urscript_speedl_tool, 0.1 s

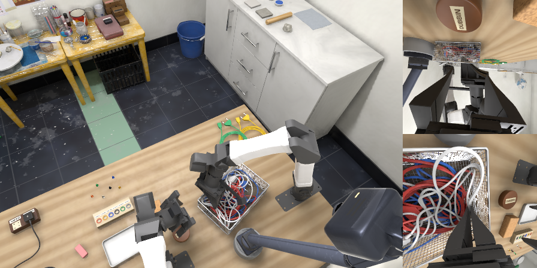R 76 984 348, -19 92 -35, -59 -39 -71, 5. L -35 933 299, 69 52 49, -53 -9 84, 70. Camera 1039, 2 83 56, 100 -2 0

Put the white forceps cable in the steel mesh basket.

speedl(in_tool([0.005, -0.008, 0.023, 0.10, 0.00, 0.00]), a=5) # right
rq_move(246) # right
speedl(in_tool([0.000, 0.000, 0.000, 0.00, 0.00, 0.00]), a=5) # left
rq_move(16) # left
